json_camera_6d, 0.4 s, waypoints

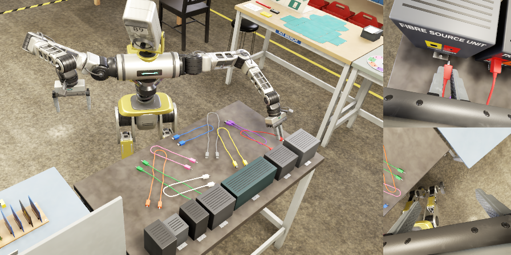R -482 -82 1503, -8 76 65, -97 8 -21, 110. L 452 47 1890, 26 92 30, -75 39 -54, 15. Base. Camera 1289, 8 -76 -65
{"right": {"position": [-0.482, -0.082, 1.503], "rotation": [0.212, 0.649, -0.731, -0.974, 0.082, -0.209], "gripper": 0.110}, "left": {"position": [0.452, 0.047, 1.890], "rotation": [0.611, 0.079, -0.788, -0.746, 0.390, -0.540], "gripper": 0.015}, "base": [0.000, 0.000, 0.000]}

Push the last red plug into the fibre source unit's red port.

{"right": {"position": [-0.482, -0.082, 1.504], "rotation": [0.212, 0.649, -0.731, -0.974, 0.082, -0.209], "gripper": 0.110}, "left": {"position": [0.459, 0.052, 1.885], "rotation": [0.609, 0.073, -0.790, -0.747, 0.388, -0.540], "gripper": 0.000}, "base": [0.000, 0.000, 0.000]}
